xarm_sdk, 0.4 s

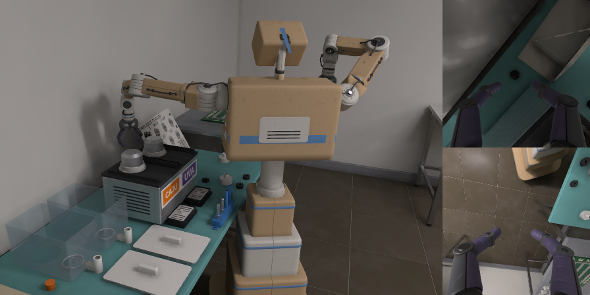R 350 -328 422, 9 -2 -100, 30 95 1, 52, tips 0 -35 146, 0 34 146. L 387 650 201, 21 4 -98, 31 -95 2, 52, tips 0 35 146, 0 -34 147. Base. Camera -1353 368 868, 92 -10 -37, -10 -100 3
right.set_servo_cartesian([349.6, -327.7, 422.2, 179.7, 5.1, 162.6])
right.set_gripper_position(349)
right.move_thumb(0.0, -34.5, 145.7)
right.move_index(0.0, 33.8, 146.4)
left.set_servo_cartesian([387.4, 650.0, 201.1, 178.6, -12.2, 18.3])
left.set_gripper_position(352)
left.move_thumb(0.0, 34.7, 146.0)
left.move_index(0.0, -34.1, 146.6)
base.move(0.0, 0.0, 0.0)

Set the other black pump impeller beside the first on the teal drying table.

right.set_servo_cartesian([349.7, -327.8, 422.1, 179.7, 5.1, 162.6])
right.move_thumb(0.0, -34.7, 145.8)
right.move_index(0.0, 34.0, 146.4)
left.set_servo_cartesian([383.6, 650.3, 147.6, 178.9, -10.6, 16.5])
left.set_gripper_position(351)
left.move_thumb(0.0, 34.3, 146.1)
left.move_index(0.0, -34.5, 146.6)
